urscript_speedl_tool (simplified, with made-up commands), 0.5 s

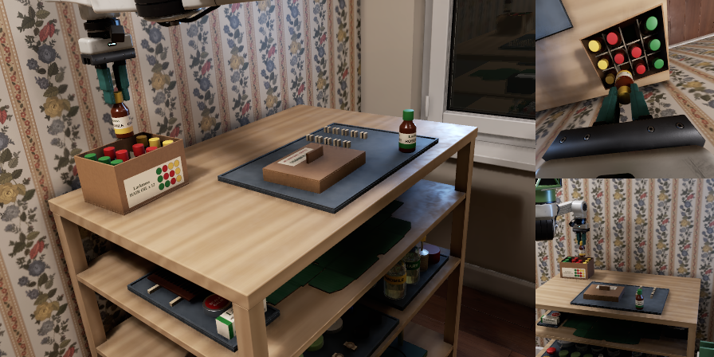R -334 207 1017, 0 100 1, -72 0 -70, 23. Base. Camera 412, -3 38 92, 100 8 0

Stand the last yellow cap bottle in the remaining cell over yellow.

speedl(in_tool([-0.007, 0.001, 0.085, -0.01, 0.02, 0.00]), a=5)
rq_move(255)
set_base([0.000, 0.000, 0.000])
